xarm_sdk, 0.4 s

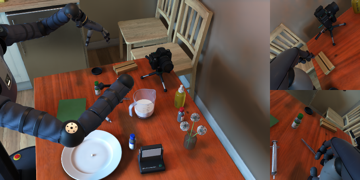R 592 -76 877, -3 2 -100, 14 99 2, 9, tips 17 30 106, 18 64 108, 6 43 74, -10 40 66, -21 39 59. L 555 256 1002, 0 0 -100, -100 0 0, 96, tips 15 12 123, 21 -106 124, 4 -106 125, -12 -107 122, -28 -104 102. Base. Camera 407 -983 1782, 20 71 -68, 96 -28 -1
right.set_servo_cartesian([591.6, -75.9, 877.3, 178.9, -1.7, 171.9])
right.set_gripper_position(80)
right.move_thumb(17.3, 29.8, 106.5)
right.move_index(17.8, 64.3, 108.0)
right.move_middle(6.3, 43.3, 74.2)
right.move_ring(-10.2, 40.0, 65.7)
right.move_little(-21.3, 39.4, 59.4)
left.set_servo_cartesian([554.9, 255.8, 1001.7, 180.0, 0.0, -90.0])
left.set_gripper_position(850)
left.move_thumb(15.1, 12.0, 123.1)
left.move_index(21.1, -105.7, 124.2)
left.move_middle(4.0, -106.2, 125.3)
left.move_ring(-12.5, -106.9, 121.5)
left.move_little(-28.1, -104.4, 102.2)
base.move(0.0, 0.0, 0.0)

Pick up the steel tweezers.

right.set_servo_cartesian([634.4, 1.7, 843.9, 180.2, 0.0, 161.4])
right.move_thumb(17.4, 30.0, 106.2)
right.move_index(17.8, 64.4, 108.0)
right.move_middle(6.3, 43.3, 74.3)
right.move_ring(-10.3, 39.9, 65.6)
right.move_little(-21.0, 39.4, 59.5)
left.set_servo_cartesian([554.7, 255.6, 1001.7, 180.0, 0.0, -90.0])
